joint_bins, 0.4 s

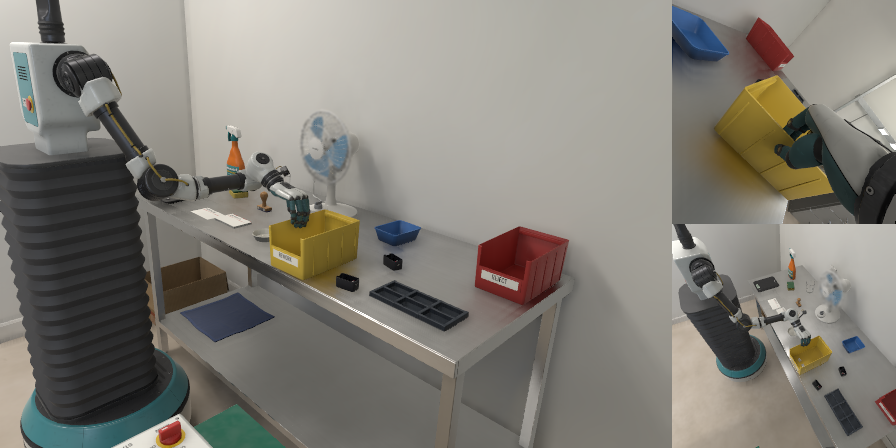R joints 15 23 74 -31 -77 72, 453 -549 902, -3 -31 -95, 28 -92 29, 0, tips 17 42 123, 22 55 125, 6 52 125, -12 49 121, -27 50 109. Torso joints 431. Camera -483 -1653 1414, 66 67 -33, 72 -70 3

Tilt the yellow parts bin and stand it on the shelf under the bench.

131 128 131 128 119 118 1 128 128 128 128 127 127 128 128 128 128 128 128 128 128 128 128
